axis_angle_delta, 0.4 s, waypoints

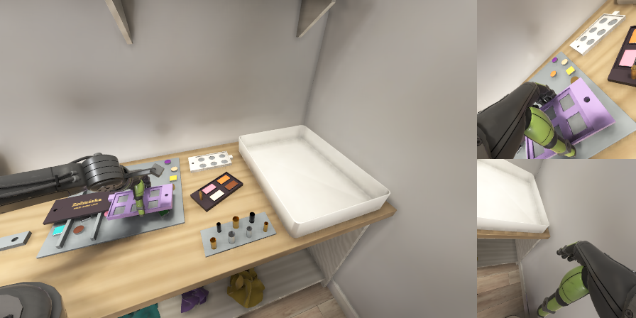R 378 -303 243, 0 0 -100, 100 0 0, 96, tips 15 -12 123, 21 106 124, 4 106 125, -13 107 122, -28 104 102. L 362 465 77, -1 0 -100, -81 -58 1, 91, tips 16 11 123, 21 -95 125, 4 -95 125, -13 -96 122, -27 -89 109. Base. Camera 100 34 545, 73 31 -61, 39 -92 0

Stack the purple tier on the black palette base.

right position: 0.0 0.0 0.0; rotation: 0.73 0.68 0.06 0.1
left position: 2.1 -2.0 2.9; rotation: -0.02 0.00 -1.00 22.4; gripper: 7.6; thumb: 0.0 -4.2 0.3; index: 0.0 2.4 -0.1; middle: 0.0 1.3 -0.1; ring: 0.0 0.3 0.0; little: 0.0 0.0 0.0
base: 0.0 0.0 0.0
